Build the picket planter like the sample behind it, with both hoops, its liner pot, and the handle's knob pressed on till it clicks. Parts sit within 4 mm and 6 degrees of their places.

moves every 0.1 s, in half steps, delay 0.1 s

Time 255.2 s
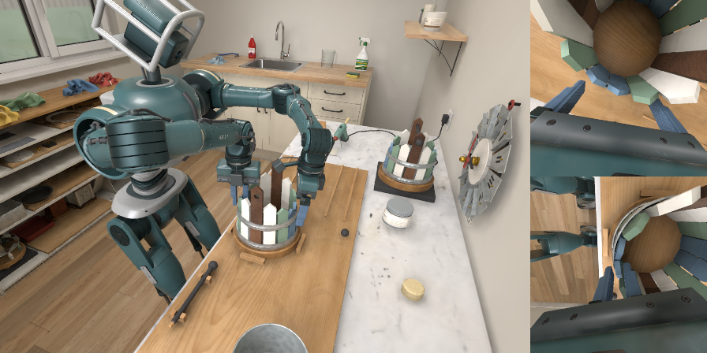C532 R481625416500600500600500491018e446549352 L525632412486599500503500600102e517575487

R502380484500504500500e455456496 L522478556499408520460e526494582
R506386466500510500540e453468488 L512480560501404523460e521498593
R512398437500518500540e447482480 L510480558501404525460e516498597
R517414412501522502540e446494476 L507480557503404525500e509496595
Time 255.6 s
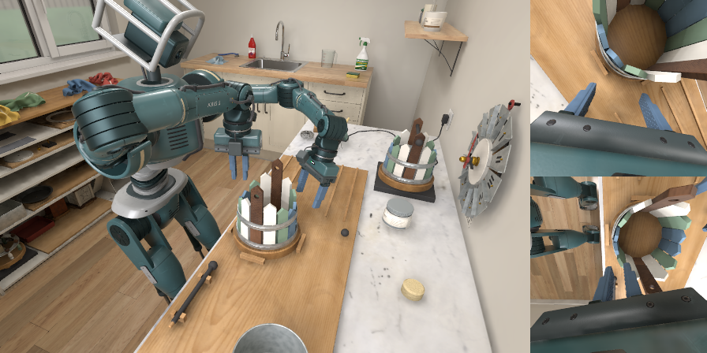C532 R483601411500600500599500485024e435541350 L529628424475596487441496581066e521573506

R520426398501526502540e448500475 L501480558506404528500e504496593
R520436391498528501540 L496480555509406533500e497494587
R524452385498528501500 L489478556510408537500e492492585
R526470378498528501500 L483478556511408541500e486496587
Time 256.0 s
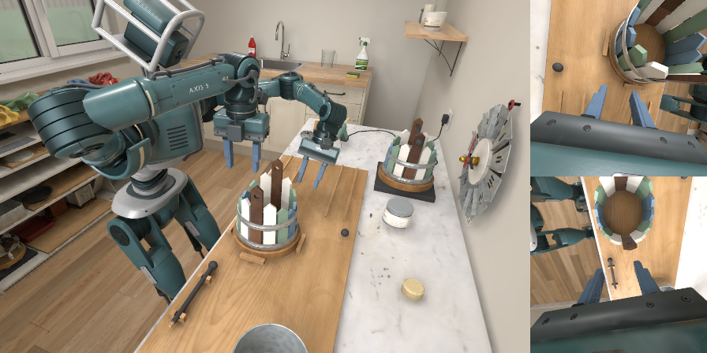C532 R487585390500600501594500467060e425542345 L529623436470591472406477524040e521572525

R526492374498530501500 L478478554514410546500e482496582
R524510375497528499500 L473478551513414551500e478500581
R524530375497528499500 L468476549514418553500e473496579
R524546379498528501500 L463478549515418554500
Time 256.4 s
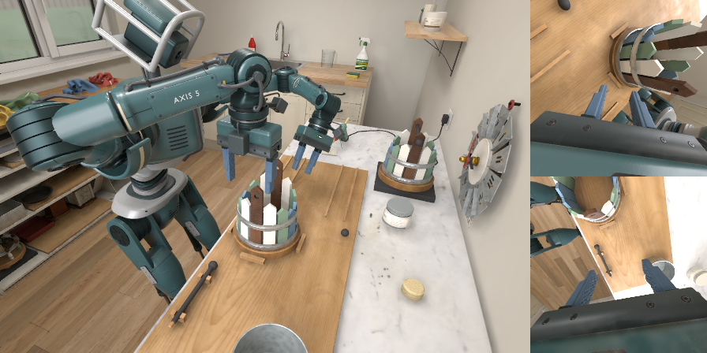C532 R492584363500600501586500448078e421547341 L524618447463583458424447462040e516571543

R524562385498528501500 L462478547514420557500
R524572392498528501500 L462476545512422560500
R521584400497528499500e506532489 L460474541513424561500
R519592405497528499500e513532490 L459474539514424563500
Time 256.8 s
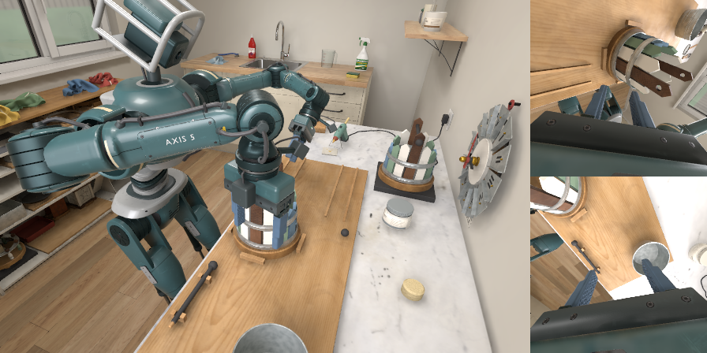C532 R496596340499600501573501432078e422554338 L516613457460572443483433428040e507573560

R517600412497526499500e516536492 L458474536514426563500
R518604418497526499500 L457472532515428567500
R518604424498526501500 L454468524515430571500
R516600430498522501500 L452466514514434574500
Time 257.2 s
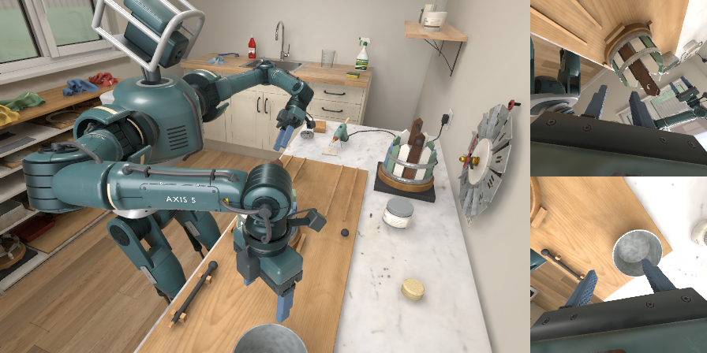C532 R500617322500600501559501419078e427563337 L507607464464560429553450431040e495574574

R512584453497514499500 L448466499513440577500
R507562478 L449468484509448574500
R505534496499502498500 L459484471505466552500e494490502
Re503498501 L472502468504484526500e515488488
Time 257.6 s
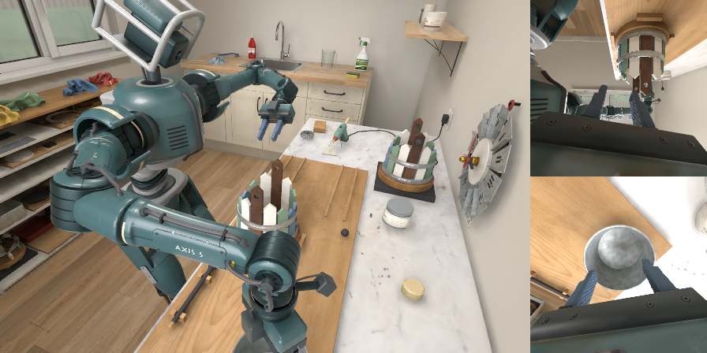C532 R501632313500600500551500414078e430569337 L497600463467548419591494460040e489575579

L487508477e516494487
R500500500 L495506491e507498495
L500502500498500501500
hold
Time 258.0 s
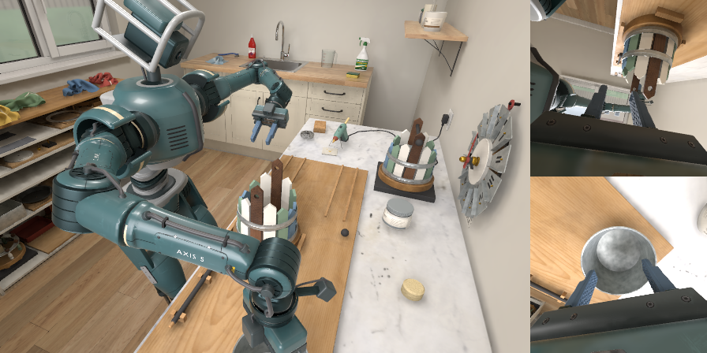C532 R502633313500600500551500414078e430568337 L494601459467547418593501463040e491574577

L500500500500500500500
L500500500
R500504500
R500522500
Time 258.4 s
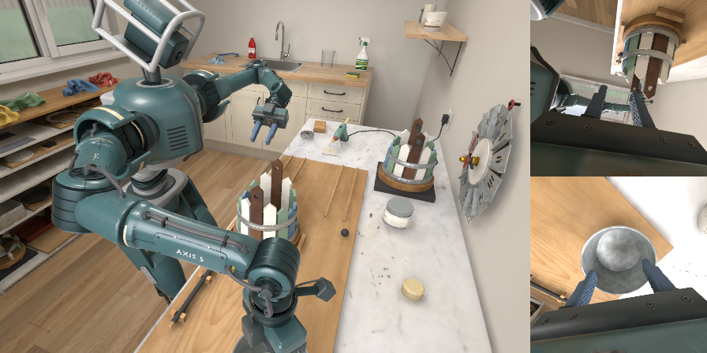C532 R502633313500600500551500414078e430568337 L494601459467547418593501463040e491574577

R500542500
R500552500
R502546499500500500526
R502530499
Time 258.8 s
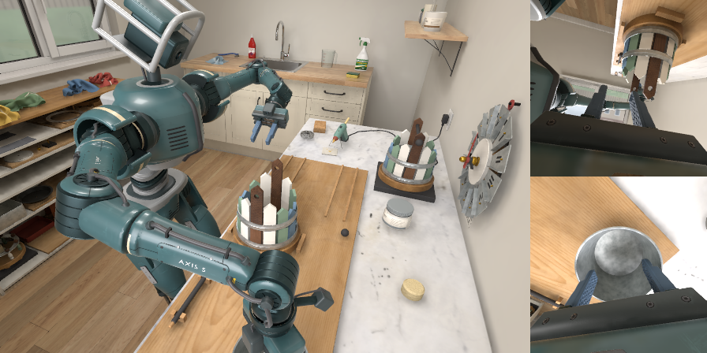C532 R501641313500600500551500414079e431573337 L494601459467547418593501463040e491574577

R500514500
R500506500
hold
hold
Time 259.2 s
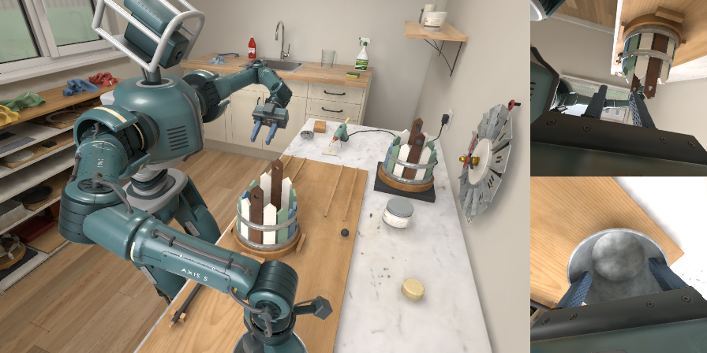C532 R502644313500600500551500414099e431573337 L494601460467547418593501463040e491574577

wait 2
R498498501
R498476501
R501446504e499470503
R506420521
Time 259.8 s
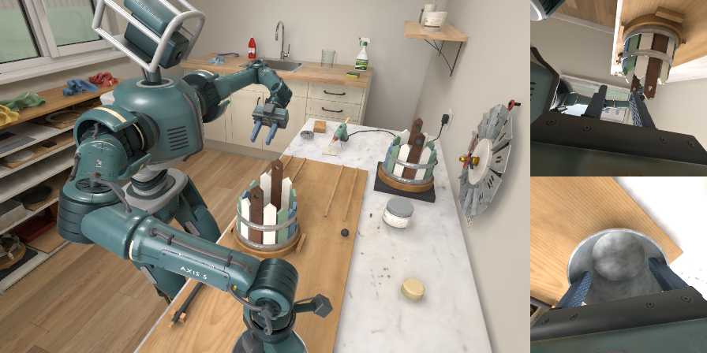C532 R502639313500600500551500414099e431571337 L494601459467547418593501463040e491574577

R511410545
R516422569
R521438586
R522448596e511468513
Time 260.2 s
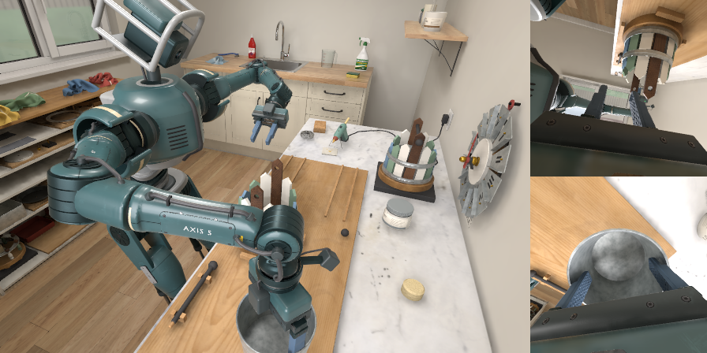C532 R505623327500600500551500414099e430563338 L494601459467547418593501463040e491574577

R525450598e520464518
R524452600
R524452600
R523452598
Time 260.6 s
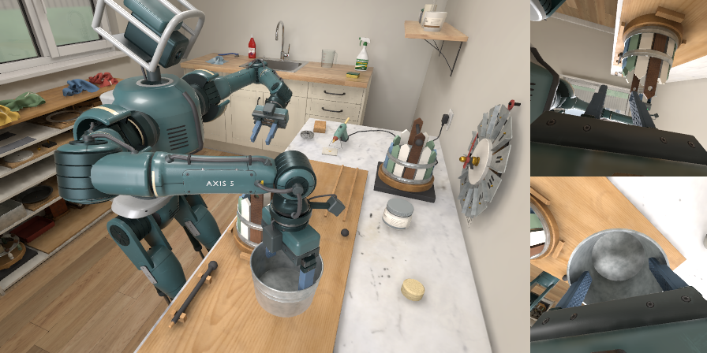C532 R510613348500600500551500414099e435557342 L494601459467547418593501463040e491574577

R525452598e534466532
R523452598
R523452598
R523452598
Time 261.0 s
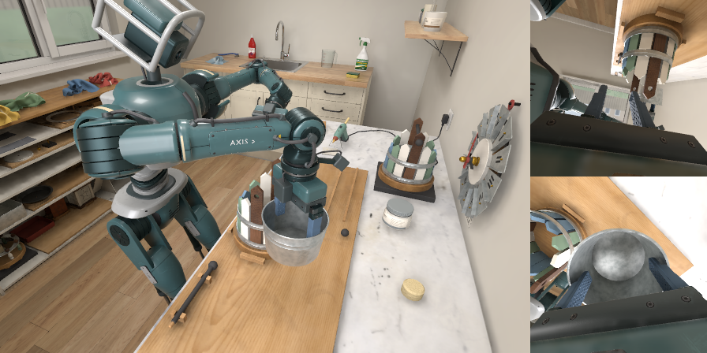C532 R515603369500600500551500414099e442550349 L494601459467547418593501463040e491574577

R525450598e543468550
R526450599e541466557
R523452598e540468559
R513454600e532472556
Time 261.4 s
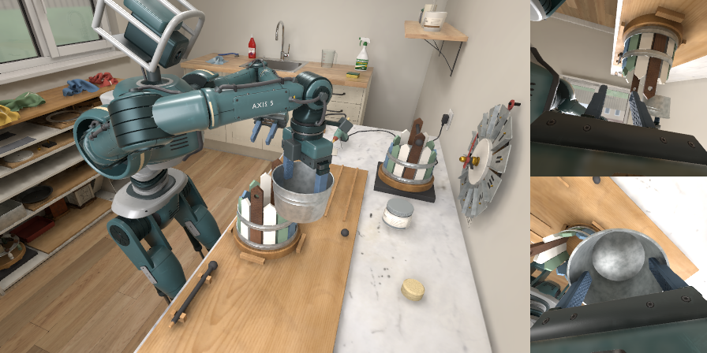C532 R520592390500600500551500414099e451543360 L494601460467547418593501463040e491574577

R497456598e523472549
R466466588e499472526
R436478574e478470504
R412494556e463476482
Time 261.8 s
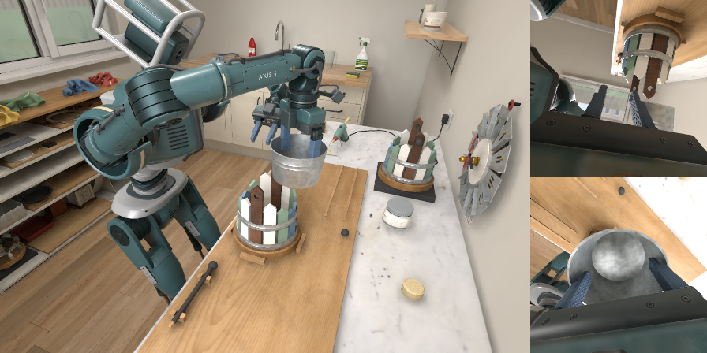C532 R514585409500600500551500414099e452537367 L494601460467547418593501463040e491574577

R409510542e459484473
R438532522e476498477
R473544508
R494532500
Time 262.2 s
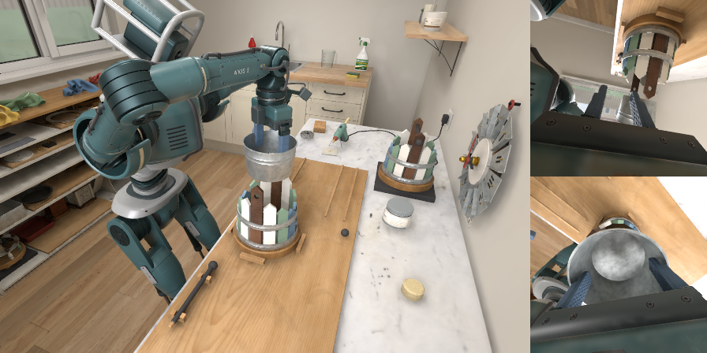C532 R501590415500600500551500414099e446536362 L494601460467547418593501463040e491574577

R497512499
hold
R500500500
hold
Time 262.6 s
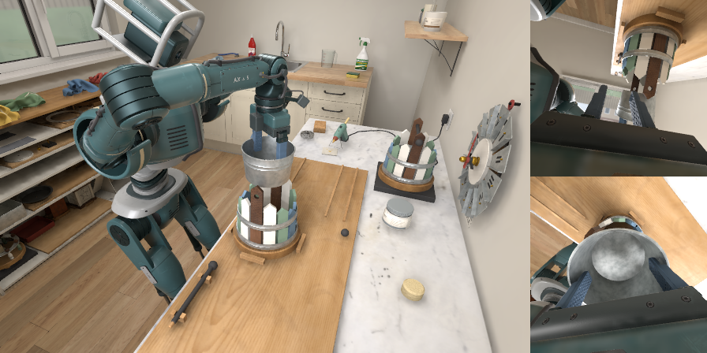C532 R501592415500600500551500414099e446537362 L494601460467547418593501463040e491574577

hold
hold
R502498499
hold
hold
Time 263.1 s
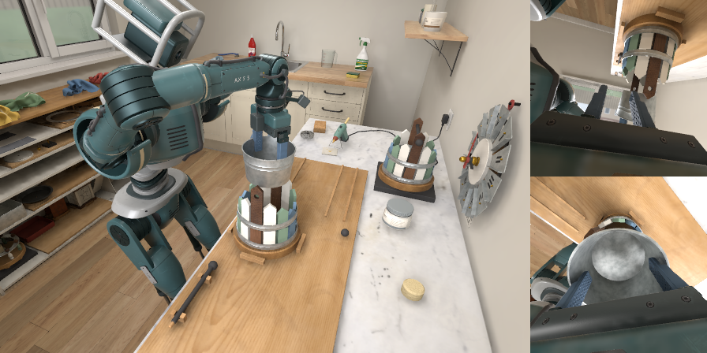C532 R501592415500600500551500414099e447537362 L494601459467547418593501463040e491574577

hold
R500526500
R501556502497500499500
R502578499e515522494
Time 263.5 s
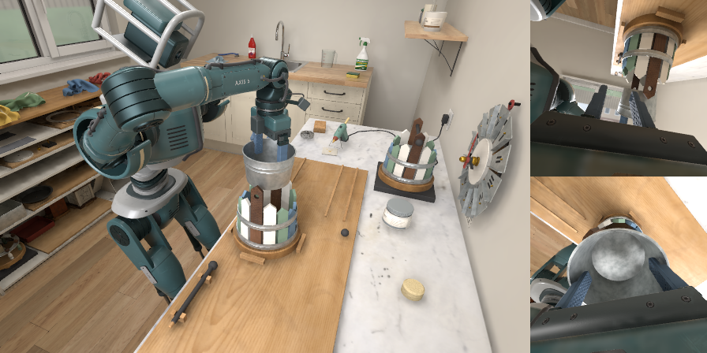C532 R501598415500600500551500414099e448539361 L494601459467547418593501463040e491574577

R502586499e518524495
R500592500e519530495
R500594500e522536496
R500594500e523536498
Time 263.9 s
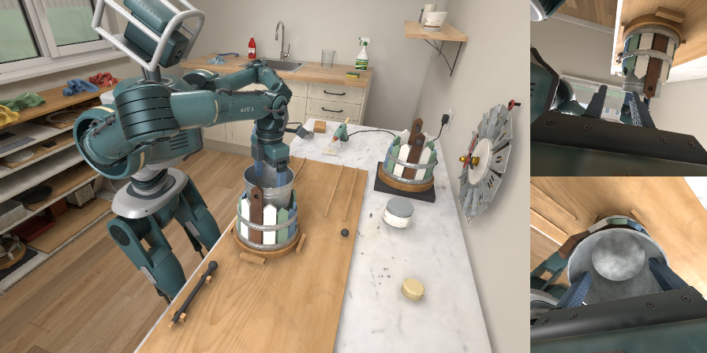C532 R501617415500600499551499414099e452545360 L494602459467547418593501463040e491574577

R500590500
R498576501
R498560501
R500540500
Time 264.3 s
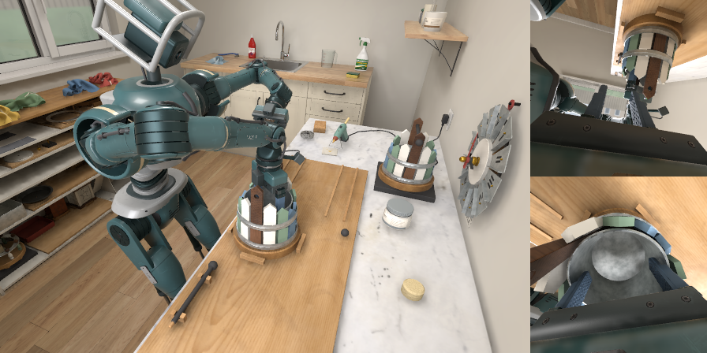C532 R501634415500600499551499414099e456552360 L494601459467547418593501463040e491574577

R500526500
R500512500
hold
R500500500500500500490
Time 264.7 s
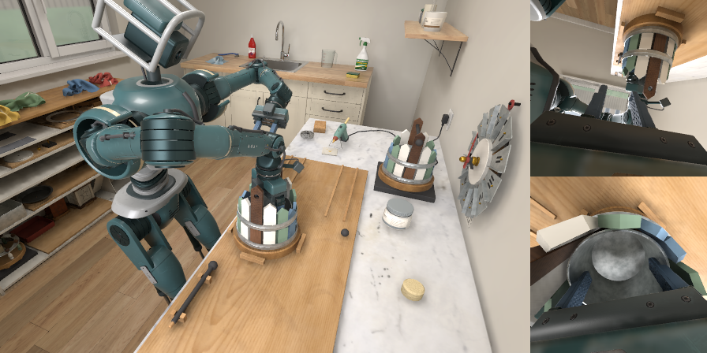C532 R501637415500600499551499414099e457554360 L494601459467547418593501463040e491574577

R500500500500500500490
R500500500500500500490
hold
R500500500500500500490
R500500500500500500489
hold
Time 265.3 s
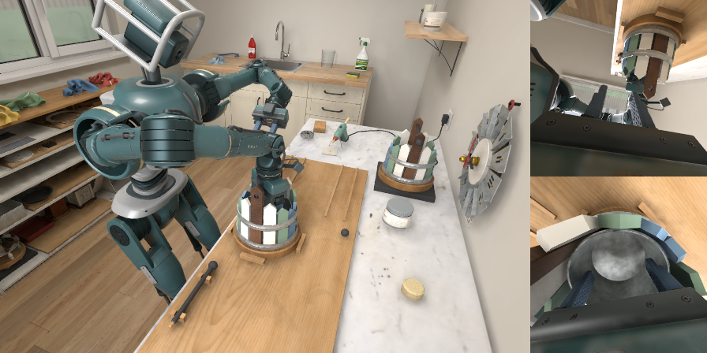C532 R501637415500600499551499414082e457554360 L494601459467547418593501463040e491574577

hold
hold
hold
R500472500
R500440500e486470503
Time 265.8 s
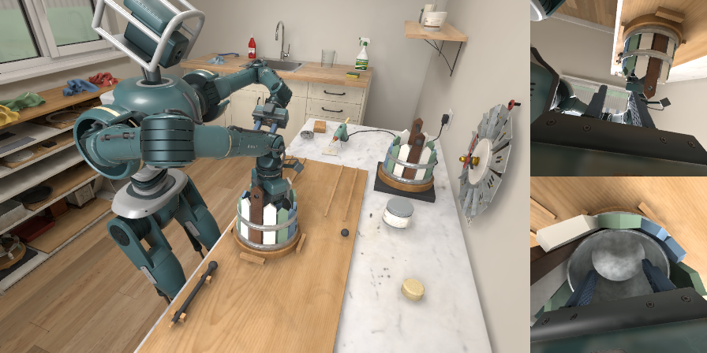C532 R501635415500600499551499414078e457553360 L494601459467547418593501463040e491574577

R500406500e475454503
R500386500e471450503
R500374500e470452505
R495374493500498500460e467456502
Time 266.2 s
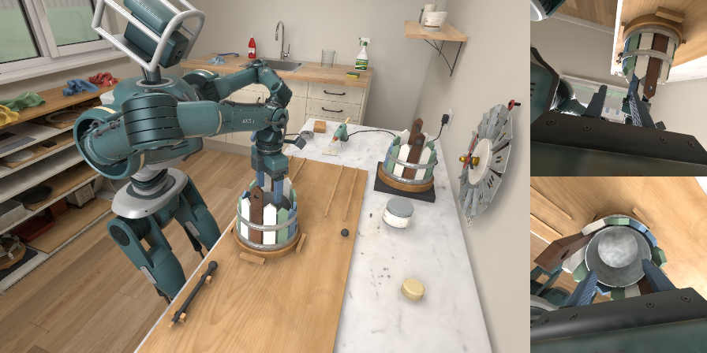C532 R501612415501600499551499414078e451543360 L494601459467547418593501463040e491574577

R474396465502490499460e444472472
R448426432506482498460e419494441
R430462409509476496467e400520419
R425490400509474496500e392542415
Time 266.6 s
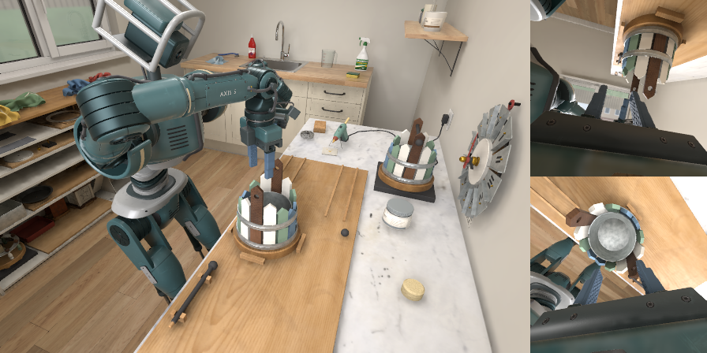C532 R492596402502600503560501420050e435541350 L494601459467547418593501463040e491574577

R426520402509472496500e389560423
R427544406509472496500e389574434
R429562412509474495500e389584447
R433574417509474495500e390588461
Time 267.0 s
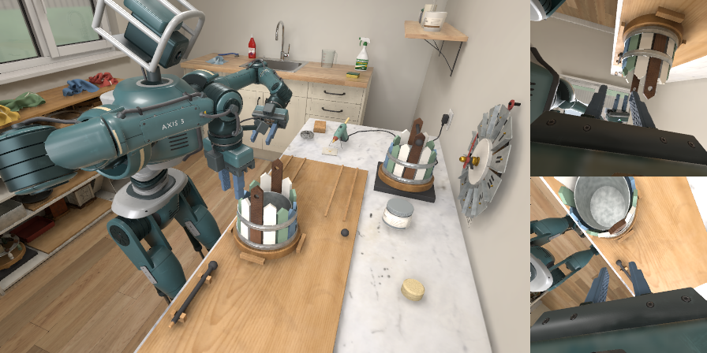C532 R476603382505599511575504434035e411556335 L494601459467547418593501463040e491574577

R440586423509474495500e396588476
R445594429506474493500
R449600436505474492500
R453604441508474493500
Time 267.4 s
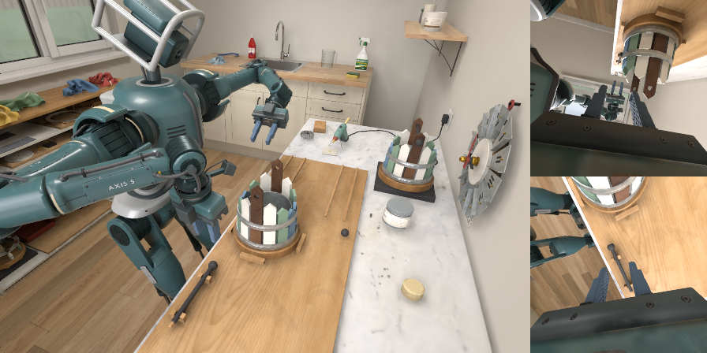C532 R464622367508598519586503450035e389574332 L494601459467547418593501463040e491574577

R459606449506476493500
R466604457504480494500
R481586478502486495500
R495562498501494497500
